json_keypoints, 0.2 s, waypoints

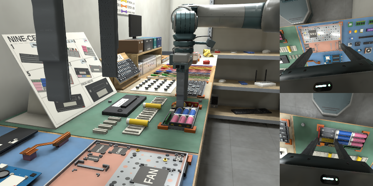R 461 -30 36, 0 -1 -100, 4 100 -1, 72. L 530 496 214, 0 0 -100, 0 100 0, 128. Base. Camera 376 781 277, 27 -93 -26, -96 -28 -1
{"right": {"points": [461.6, -28.8, 156.0, 459.6, -75.4, 36.3, 463.2, 16.4, 35.8]}, "left": {"points": [529.9, 496.2, 334.4, 529.6, 570.0, 214.3, 529.7, 422.0, 214.6]}, "base": [0.0, 0.0, 0.000]}

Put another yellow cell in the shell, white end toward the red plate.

{"right": {"points": [463.0, -28.8, 174.2, 457.0, -74.7, 54.4, 470.2, 16.2, 54.1]}, "left": {"points": [529.9, 496.1, 334.5, 529.6, 570.0, 214.4, 529.7, 422.0, 214.6]}, "base": [-0.1, -0.1, 0.000]}
